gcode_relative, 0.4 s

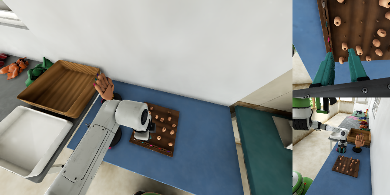R 605 211 954, 0 -22 -98, 100 1 0, 29. Base. Head 10 59. Camera 509 207 1439, 51 9 -86, 17 -99 0

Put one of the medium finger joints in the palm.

G91 G1 X5.3 Y-49.6 Z-52.6 A-2.7 B0.0 C0.0 S29.3
